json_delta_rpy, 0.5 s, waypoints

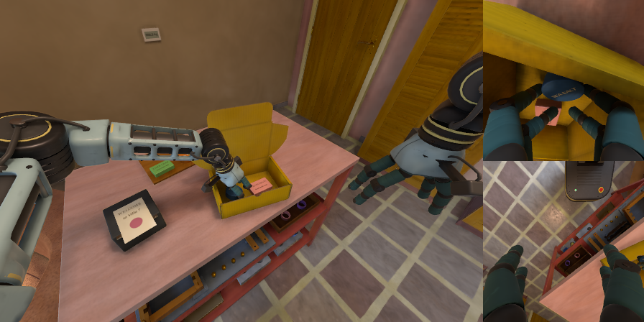R 412 -240 219, 0 0 -100, 0 100 0, 112, tips 19 -66 131, 19 66 131, -19 66 131, -19 -66 131. L 541 95 33, 26 -22 -94, 65 76 0, 51, tips 19 33 131, 19 -35 131, -19 -16 128, -19 16 128. Base. Head 10 41. Camera 137 14 510, 74 13 -66, 17 -99 0

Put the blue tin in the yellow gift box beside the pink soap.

{"right": {"position": {"x": 0.0, "y": 0.0, "z": -0.1}}, "left": {"position": {"x": -0.2, "y": 0.0, "z": -6.4}, "rotation": {"roll": 0.0, "pitch": -0.1, "yaw": 0.1}, "grip": 0.33, "thumb": {"thumb_x": 0.0, "thumb_y": -13.1, "thumb_z": -2.0}, "index": {"index_x": 0.0, "index_y": 20.6, "index_z": -4.0}, "middle": {"middle_x": 0.0, "middle_y": 1.1, "middle_z": -0.3}, "ring": {"ring_x": 0.0, "ring_y": -0.3, "ring_z": -0.1}}, "base": {"forward": 0.0, "left": -0.1, "turn_left": 0.0}}
